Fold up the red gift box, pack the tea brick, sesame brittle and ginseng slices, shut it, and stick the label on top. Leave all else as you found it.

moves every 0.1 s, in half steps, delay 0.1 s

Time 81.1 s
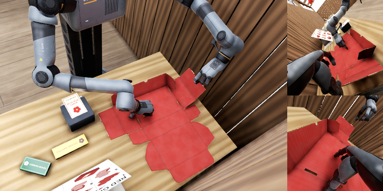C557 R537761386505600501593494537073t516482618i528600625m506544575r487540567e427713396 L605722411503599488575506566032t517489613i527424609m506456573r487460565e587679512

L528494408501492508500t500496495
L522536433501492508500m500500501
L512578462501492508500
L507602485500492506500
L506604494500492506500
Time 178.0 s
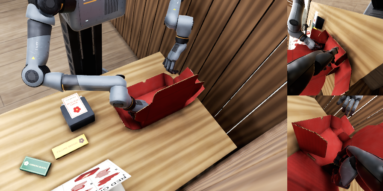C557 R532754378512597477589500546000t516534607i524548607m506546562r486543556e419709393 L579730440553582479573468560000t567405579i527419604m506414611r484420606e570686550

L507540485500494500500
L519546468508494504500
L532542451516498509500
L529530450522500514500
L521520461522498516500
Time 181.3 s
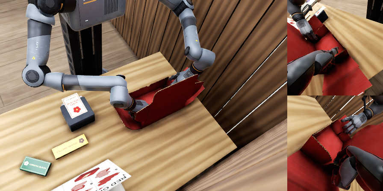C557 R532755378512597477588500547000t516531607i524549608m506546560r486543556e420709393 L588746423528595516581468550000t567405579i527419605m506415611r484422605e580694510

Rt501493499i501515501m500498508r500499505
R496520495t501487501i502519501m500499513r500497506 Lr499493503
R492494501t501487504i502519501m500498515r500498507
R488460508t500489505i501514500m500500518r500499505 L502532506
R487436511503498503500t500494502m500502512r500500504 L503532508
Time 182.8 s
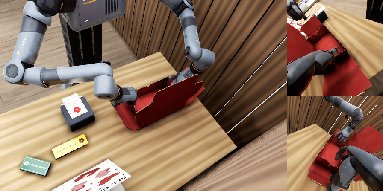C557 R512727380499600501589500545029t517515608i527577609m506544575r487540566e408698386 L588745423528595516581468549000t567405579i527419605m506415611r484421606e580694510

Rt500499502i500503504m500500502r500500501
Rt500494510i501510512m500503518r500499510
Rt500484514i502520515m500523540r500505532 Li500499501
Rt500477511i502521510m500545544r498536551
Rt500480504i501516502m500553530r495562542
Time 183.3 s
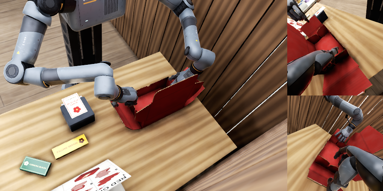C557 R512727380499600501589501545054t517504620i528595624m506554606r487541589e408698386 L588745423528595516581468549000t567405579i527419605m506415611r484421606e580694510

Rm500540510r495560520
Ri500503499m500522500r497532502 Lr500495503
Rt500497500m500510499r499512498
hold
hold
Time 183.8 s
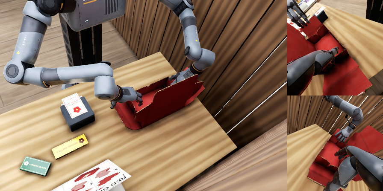C557 R512727380499600501589501545096t517487622i529606623m506606625r482606621e408698386 L588746423528595516581468549000t567405579i527419605m506415611r484421606e580694510

R490504489501502497500t500501501i500499501m500499500r500499500
R475506481502504495500t500506502i499494501m500493500r501493500
R467508477504504492500t500511502i499489501m500488500r501488500
R467508477504502492500t500513501i499486501m500488500r501488500
R469506477504504492500t500513500i499488500m500488500r501488500 Li500498500
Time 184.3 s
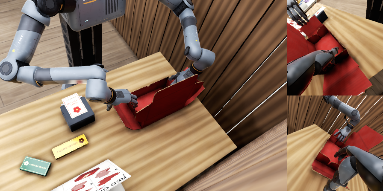C557 R506727377504600502590495543086t517495624i528597625m506598625r483597621e403698388 L587746423528595516581468549000t567405579i527419605m506415611r484421606e580694510

R471506478504504494500t500510500i499488500m500488500r501488500
R469506479504504494500t500511500i499489500m500488500r501488500
R469506477504504492500t500505500i500498500m500499500r500495500 Li500498501
R469508477504504492500t500514499i500495500m500498500r500496500 Lr500494504
R469508477502504493500t500502500i500498500m500497500
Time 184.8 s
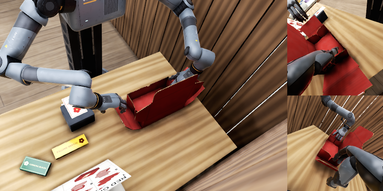C557 R497728372512599505591487539057t517510624i527583625m506584625r484582621e393698393 L587746423528595516581468549000t567405579i527419604m506415611r484421606e580694510

R469508479504504492500t500502500m500498500
R471510478504502494500t501510499i499492499m500494499
R474518479502502495500t500499500i500499500m500498500
R480526484502502495500i500502500 Lr500494503
R490534489 Li500499501
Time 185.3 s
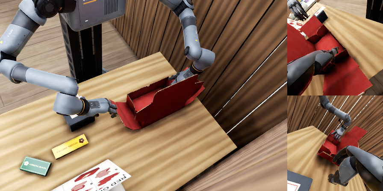C557 R488732367519598508591479536046t517516624i526578625m506579625r484580621e385698399 L587745423528595516581468549000t567405579i527419605m506415611r484422606e580694510

R497540492i500502500
R502542495
R504538499 Lr500494502
R504526499
hold
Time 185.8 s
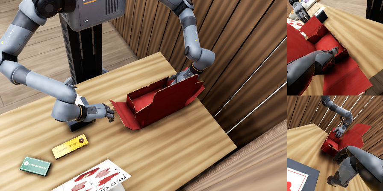C557 R487741366520598508591479536049t517514624i527580625m506580625r484580621e385701402 L588745423528595516581468549000t567405579i527419605m506415611r484421606e580694510

hold
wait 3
R506500498
R506498498
hold
hold
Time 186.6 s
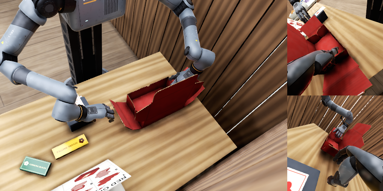C557 R487740366520598508591479536049t517514624i527580625m506580625r484580621e385701401 L588746423528595516581468549000t567405579i527419605m506415611r484421606e580694510

hold
R529502509501496502500
R552500522501490502500
R563500529500486500500
R562496532500486500500 Lr500495503
R564482533499492504500
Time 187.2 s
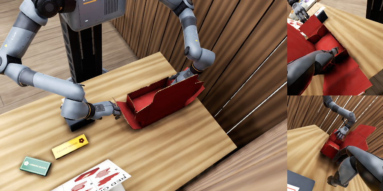C557 R497740372519598509588479543049t517514624i527580625m506580625r484580621e393703397 L588746423528595516581468549000t567405579i527419605m506415611r484421606e580694510

R567468534498498507500
R569468536
R569478536
R567490536
R565502535501500497500m500501500 Li500498500
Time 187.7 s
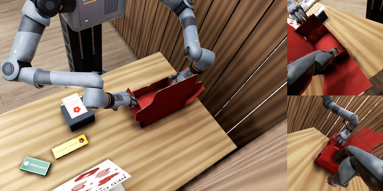C557 R512733381515598508588483545049t517514624i527580625m506579625r484580621e403704393 L588746423528595516581468549000t567405579i527419605m506415611r484422606e580694510

R559516531504500492500m500502500
R551528525506500492500
R537538517504500492500 Li500499501
R527542512504500492500m500499500
R517544507502500495500i500504501
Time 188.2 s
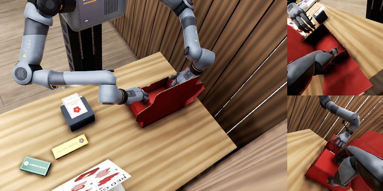C557 R525737389520597511586477545048t517514624i526577624m506580625r484580621e412709394 L588746423528595516581468549000t567405579i527419604m506415611r484422606e580694510

R514542504500500500500i500504500 Lr500494503
R509540501496500508500i500501500m500502500
R506536500494500515500t500501500
R506534498492500520500i500499500m500502501 Lr500493503
R505530496490500520500
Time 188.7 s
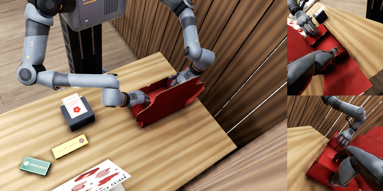C557 R527746391518598510587479545051t517513624i527581625m506580624r484580621e414711395 L588746423528595516581467549000t567405579i527419604m506415611r484422606e580694510

R502518495
R502508495498500505500 Li500499501
Rm500498500
hold
hold
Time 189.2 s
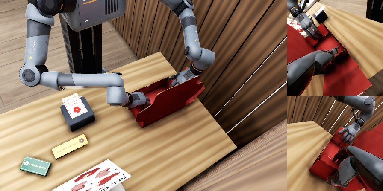C557 R527749390510599505588489546051t517514624i527580625m506582625r484580621e417710394 L588745423528595516581468549000t567405579i527419605m506415611r484421606e580694511

R508508491499494504500t500503500i500497500m500499500r500497500
R511512488496486508500t500505500i500495500r500495500
R509514489487490506500i500499500r500495500
R506514492481498500500t500504500i500501500r500495500
R500514494477500495500t500504500r500495500
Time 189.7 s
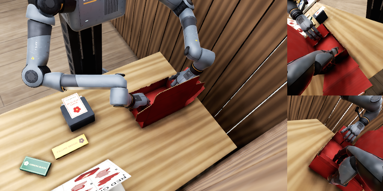C557 R528751389507600497585496552045t517518624i526579625m506581625r485574621e419709392 L588745423528595516581468549000t567405579i527419605m506415611r484421606e580694511

R499514492474500492500t500504500r500495500
R499512490475502488500i500497500m500498500r500501500
R499510490476502485500t500504499i500495499m500497499
R499510490476500485500
R499510490475500483500t500504499i499493499m500497499r500498500
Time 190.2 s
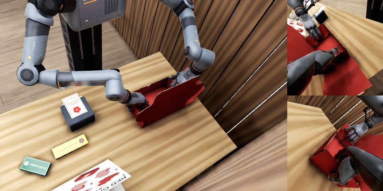C557 R528753387517596477585497552040t517523623i527580624m506579624r485574621e413711395 L588745423528595516581468549000t567405579i527419605m506415611r484421606e580694511

R497510491479502482500m500498500r500499500
R496508489483502481500r500498500
R496508489485502480500t500501500m500499500
R495508487485502480500t500501500i499494500m500499500r500499500
R495508487485502480500t500502500m500499500r500499500
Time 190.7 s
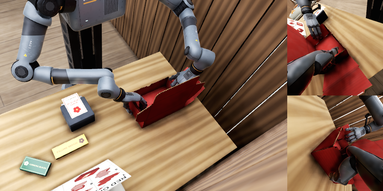C557 R527754385534586461585490552035t517526623i526578624m506576624r485572621e405714402 L588745423528595516581468549000t567405579i527419605m506415611r484421606e580694511

R497510486487504481500t500503500i499493500m500498500r500498500
R498510488492504488500t500503499i499492499
R498508488t500504499i499491499
Ri499491499m500498500
Rt501504499i499489499m500496499r500497499 Li500499500
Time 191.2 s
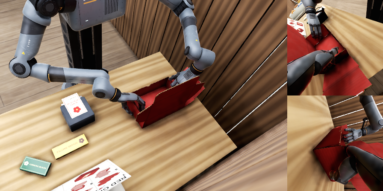C557 R526754384543578454584484552030t517531622i526578625m506576624r485571621e400717409 L588746423528595516581468549000t567405579i527419605m506415611r484421606e580694511

Rt501505499
Ri499489499
Ri499489499m500496500
hold
Rt500503499i499488498m500496499
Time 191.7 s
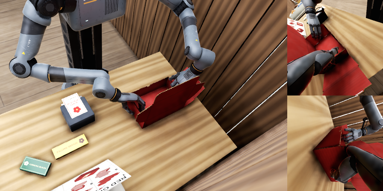C557 R527754384543578454584484552024t518535621i526577625m506574625r485570621e400717409 L588746423528595516581468549000t567405579i527419604m506415611r484421606e580694511

R499514492t500506498i499487498m500495499 Li500499501
R502522493t501508497i499485497m500494498r500498500
R502530493501500502500t501509497i499485497r500498500
R502538493t502510497m500495499r500497500
R499540492t503511497r500497499
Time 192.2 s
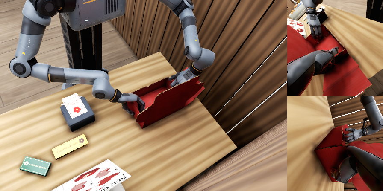C557 R527755384544577454584484552018t516536620i526571624m506571623r485569621e400717409 L588746423529595516581467549000t567405579i527419605m506415611r484421606e580694511

R500538494t503512496m500496499r500496499
R500542494i499488497m500495499r500497499
R500544494i499489498r500498500
R502544493499500504500r500498500 L506532504
R502546493496498508500 L506532504r500495503
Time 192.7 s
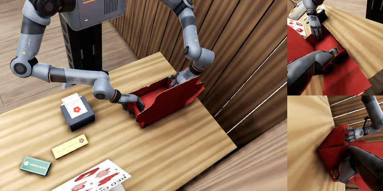C557 R527757384542578454585484551012t515537620i525565623m506566623r486566620e401718410 L587746423529594516581467549000t567405579i527420605m506415611r484420606e580694510

R502546493494498508500r500498500
R502546495494498508500 Lr500496503
Rt504514496i499492498m500497500r500498500 Li500498501
Rr500498500 Lr500496502
Rt504515496i499493498r500498500
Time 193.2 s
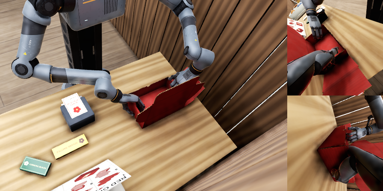C557 R527757384539579453585489551008t514537621i525561623m506563623r486564620e403718409 L587746423528595516581467549000t567405579i527420605m506415611r484421606e580694510

Rm500498500r500498500
R502542493 L506532504
Rr500498499 Li500497501
Rr500497499
hold
